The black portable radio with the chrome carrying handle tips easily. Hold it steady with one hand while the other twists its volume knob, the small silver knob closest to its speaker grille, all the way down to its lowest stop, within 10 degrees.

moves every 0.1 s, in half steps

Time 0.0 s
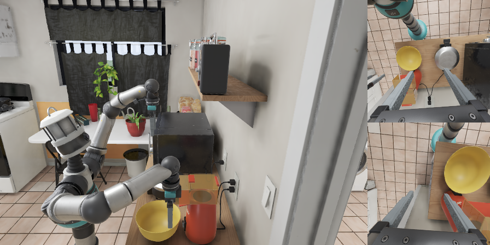C518 R490661424500600500496500600080e438612382 L461603513500600500496500600080e405577527

hold
R500498500 L500498500
R500490500e500490500 L500490500e500490500
R500478500e500478500 L500480500e500478500
R500470500e500468500 L500470500e498468501
R500462500e500462500 L500462500e500462500
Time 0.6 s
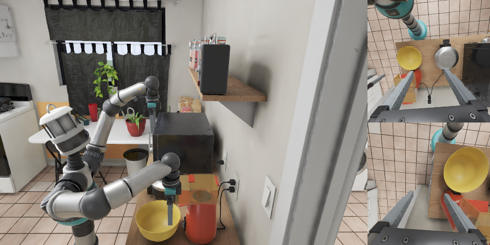C518 R490657424500600500496500600080e438608382 L461600513499600500496500600080e405573527

R500454500e501458502 L500452500e503460498
R500450500e499456503 L500448500e502456487
R500452500e499456503 L500452500e498454489
R500456500e500458500 L500458500e499456498
R500456500e500458500 L500458500e498458501
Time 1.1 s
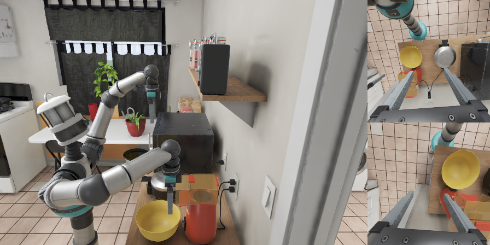C518 R490644424500600500496500600080e438596383 L461586513500600500496500600080e406561525

R500458500e500456500 L500456500e500458500
R500458500e500456500 L500456500e500456500
R500458500e500456500 L500458500e500458500
R500456500e500458500 L500458500e500458500
R500456500e500456500 L500458500e500458500
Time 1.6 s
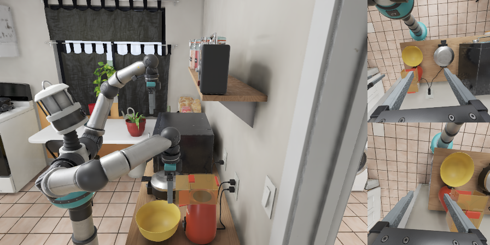C518 R490632424500600500496500600080e438584383 L461574513500600500496500600080e406549525

R500458500e500456500 L500456500e500458500
R500458500e500458500 L500458500e500458500
R500460500e500458500 L500460500e500460500
R500460500e500460500 L500460500e500460500
R500458500e500458500 L500458500e500458500
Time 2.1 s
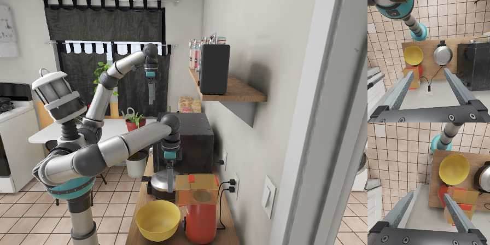C518 R490621424500600500496500600080e438572383 L461563513499600500496500600080e406537525

R500460500e500458500 L500458500e500458500
R500460500e500458500 L500460500e500458500
R500458500e500460500 L500460500e500460500
R500460500e500460500 L500460500e500460500
R500466500e499462498 L500466500e501462509
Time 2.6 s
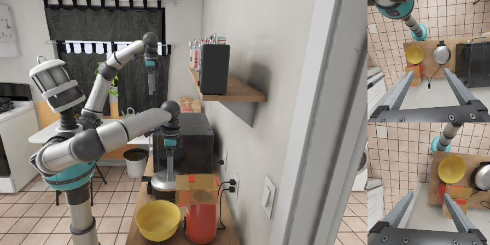C518 R490609424500600500496500600080e438560383 L461551513499600500496500600080e406526526

R500476500e501466497 L500474500e498464513
R500486500e501480497 L501486502e498478508
hold
hold
hold
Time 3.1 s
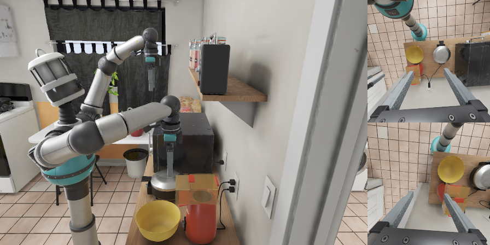C518 R490605424500600500496500600080e438556382 L461547513500600500496500600080e405521527

hold
L500498500
R500494504502502499489 L502494499501500497491
R502482511508508493500 L511482498501500490500
R502470520515514486480 L520470498500500484483
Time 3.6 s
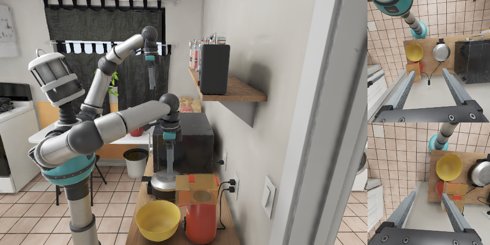C518 R491602426504600504500496600065e437555382 L463544513504600500496500600067e405521527

R502458527519518481500 L525460495500502477500e505500497
R502450534520522479487 L529454494501502474490e506502499
R501444537520522479500 L533454497500500472500e507502496
R501442537523522479487 L533454497500500472490e507500491
R501440537523522479500 L532454495501502474500e508500490
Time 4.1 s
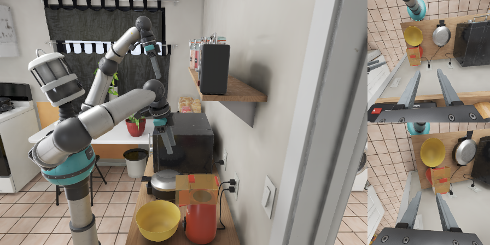C518 R491589434523595519516477596038e431552377 L470533512526596500497501600044e407521525

R499436538522522478486 L533454492501502474490e508500490
R498436539522522478500 L534454494500502472500e505500490
R498434539521520480500 L532454495500502472500e504502491
R497432537521520480500 L532456495501500474500e505500492
R497434537523522479500 L532458495501500474500e504500495
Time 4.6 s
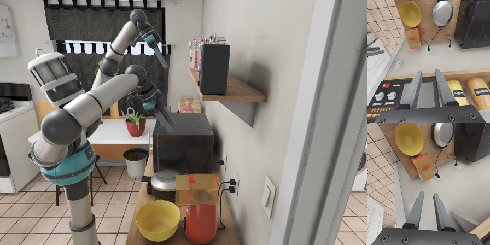C518 R491569446549582531529452583024e426546376 L480519510552586500499501600034e409521522

R499432538522522478500 L532456495500500472500e501502497
R499432538522522478500 L532456495500502472500
R499432538523522479500 L532458495501502474500
R499434533523522479500 L532460495501500474500
R501436532522522478500 L533462492500500472500
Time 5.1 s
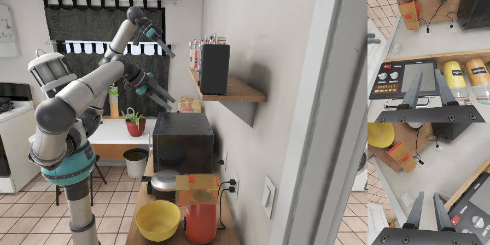C518 R490550456571562533532430564024e421540379 L489508508572570499500501600034e409521521

R501436532522522478500 L531462493501502471500e495502526
R501438532521522480500 L530464496500502472500e499504526
R503440528521522480500 L531466498500502472500e498506524
R508444525522522478500 L532468495500502472500e499506526
R508446521522522478500 L529470494501500474500
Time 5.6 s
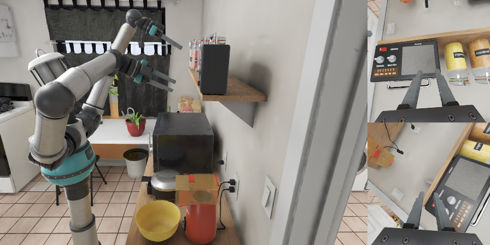C518 R491535463586543527528415544024e418532387 L497499507586551498501501600034e408522527

R508450521522522478500 L529472494501500474500
R510454520522522478500 L528474497500502472500e501510529
R512458516523522479500e507488535 L529478499500502472500e506514534
R517462513523522479500e512492535 L529480499500502472500
R521468508522522478500 L527480495501502474500
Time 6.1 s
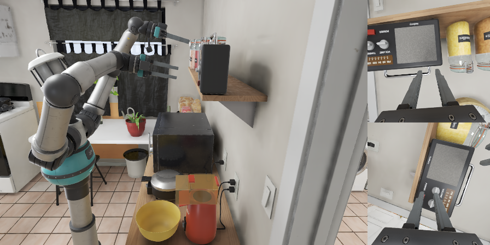C518 R495522468598517513515403517024e418527396 L506492506597524497503500600034e409525535

R519474505522522478500 L526484496501500474500
R517480501520520479500 L522488498499500475500
R519486500517518483500 L519492500499502479500
R518492499513514487500 L516496500500502484500
R512496497509508492500 L511498498501500490500
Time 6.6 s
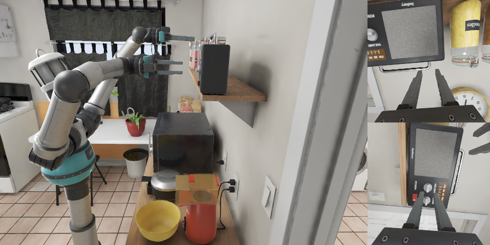C518 R500518469600501498501400500024e420526405 L511490506600505497503500600034e409527540

hold
hold
hold
hold
hold
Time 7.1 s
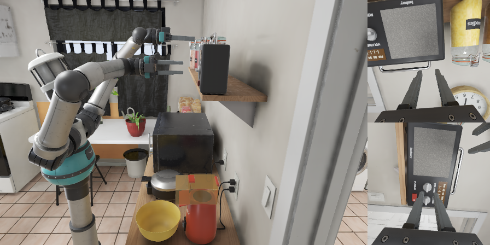C518 R500518469600500497500400499024e420526406 L511489506600504497503499600034e409527540

R519504500 L531504500499500498500
R537506499498502501500 L558510500
R550508498 L573512501
R550504498 L570508500497500499500
R538500498499500498500 L556504499
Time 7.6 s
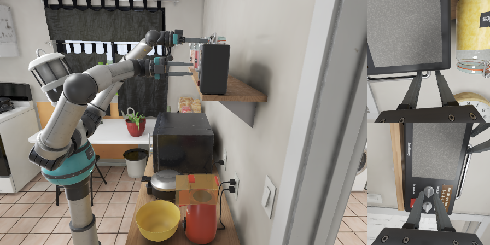C518 R511519468600501496501400500024e425528408 L527491506600504497503501600034e418530534

R527500498 L541500499
R519498500 L531498500
R514500501 L523500500
L513500502
hold
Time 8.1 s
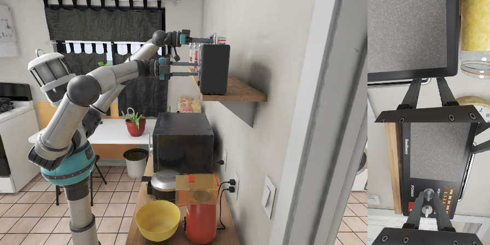C518 R515519468600500496500400501024e427529409 L533491505600503497503501600034e425532527

L501500502
L502502499500500500466
hold
hold
L501500502
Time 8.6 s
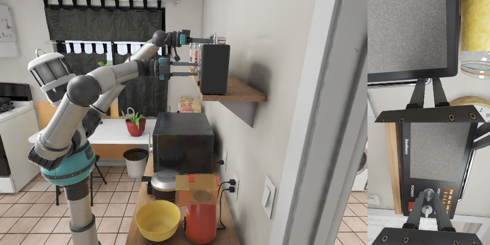C518 R515519468600500496500400501024e427529409 L533491505600503497503501600014e425532527

hold
hold
hold
R503500501500500500475
hold
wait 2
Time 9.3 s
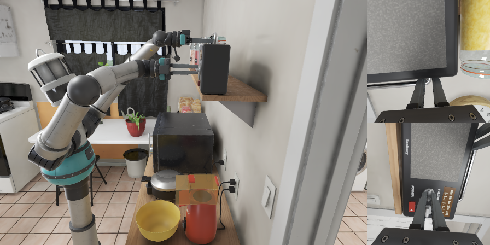C518 R515519468600500496500400501008e427529410 L533491505600504497503499600014e425532527

R500500500
hold
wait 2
R500500500471500501500
R500500500437500503500
R500500500412500504500e475480508
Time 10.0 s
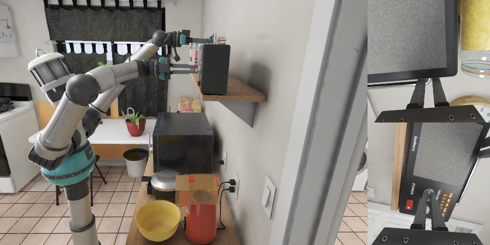C518 R515519468600500497500401516008e426528410 L533491505600503497503499600014e425532527

R500500500398500505500
R500498500394502506500
R500498500395502504500
R500498500407502504500e493496504
R500498500423502504500
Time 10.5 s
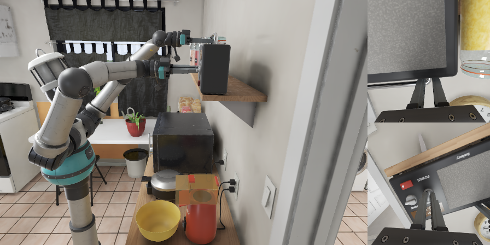C518 R515519468600499497502456590008e420525412 L533491505600504497503499600014e425532527

R500500500441502503500e501500502
R500500500457502502500e507504500
R500500500472502503500
R500500500479502503500
R500500500480502502500
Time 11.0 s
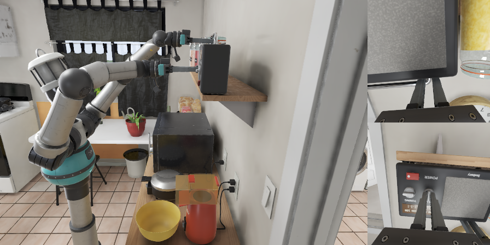C518 R515519468600499498502501600008e420525411 L533491505600504497503499600014e425532527

R500500500482502501500
R500500500504500500500 L500500500500500500500
hold
hold
hold
hold
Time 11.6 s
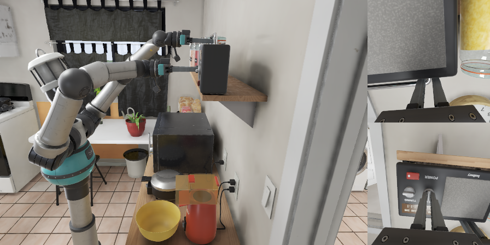C518 R515519468600499498502500600008e421525411 L533491505600503497503498600014e425532527

R500500500500500500512 L500500500498500501517
hold
hold
hold
R493500500 L488500500
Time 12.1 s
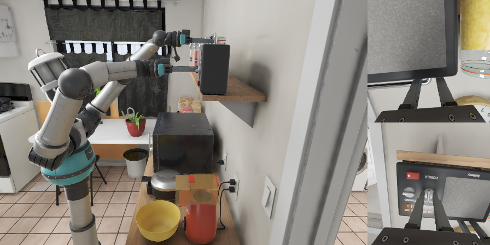C518 R515519468600499498502500600020e420525411 L533491505600504497503499600031e425532527

R471502501 L462498502
R447502501498500501532e487496482 L430496504500500500521
R429502503e495502475 L407496504
R428500501500500500540e500504477 L405496501500500500540
R441502498500502500540e503504482 L421498501500500500536
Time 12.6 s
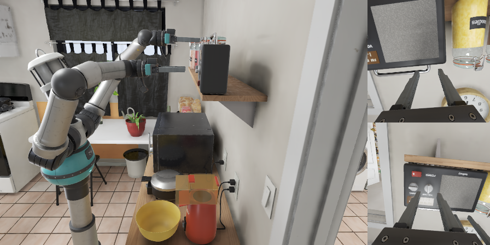C518 R502519469600499498502501600042e418524406 L517490506600503497503499600049e411528540

R460502499500502500533e503504489 L446500500e475506532
R482502501e502502496 L475500501e498508515
hold
hold
hold
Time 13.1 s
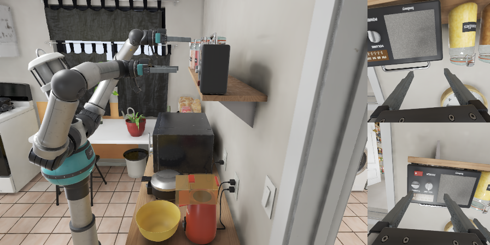C518 R495519469600499497503501600080e419525405 L507490506600503497503500600080e408529544

hold
hold
hold
hold
hold
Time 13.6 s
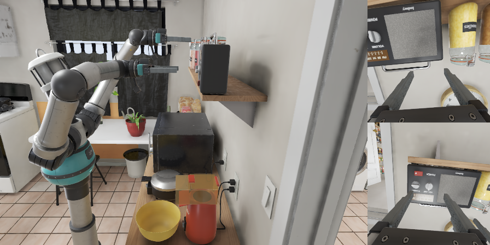C518 R495519469600499497503501600080e419525405 L507490506600503497503499600080e408529544

hold
hold
hold
hold
hold
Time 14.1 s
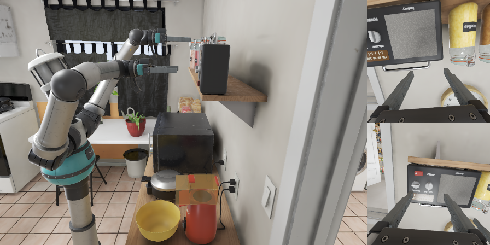C518 R495519469600499497503501600080e419525405 L507490506600503497503499600080e408529544

done
